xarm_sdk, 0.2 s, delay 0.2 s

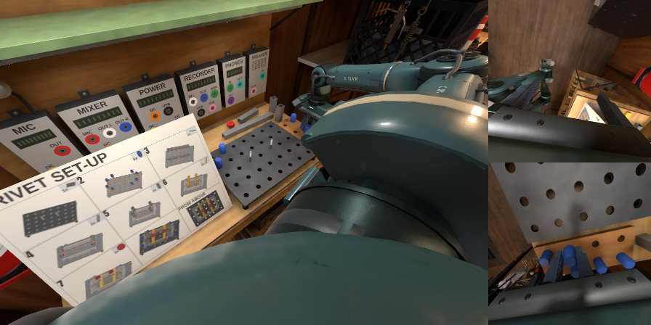R 284 -661 89, 0 0 -100, 99 -17 0, 24. L 272 309 213, 1 -1 -100, 100 -7 1, 110. Base. Head -49 48. Camera 81 -60 552, 44 -50 -75, -75 -66 0
right.set_servo_cartesian([284.4, -661.5, 88.8, 179.9, -0.2, 80.2])
right.set_gripper_position(186)
left.set_servo_cartesian([272.4, 308.9, 213.0, 179.4, 0.2, 86.0])
left.set_gripper_position(850)
base.move(0.0, 0.0, 0.0)
head.move(-48.7, 48.1)

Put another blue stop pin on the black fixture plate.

right.set_servo_cartesian([299.0, -564.8, 104.8, 180.0, 0.2, 80.2])
right.set_gripper_position(0)
left.set_servo_cartesian([272.6, 309.1, 212.8, 179.4, 0.3, 86.0])
base.move(-0.2, 0.0, 0.0)
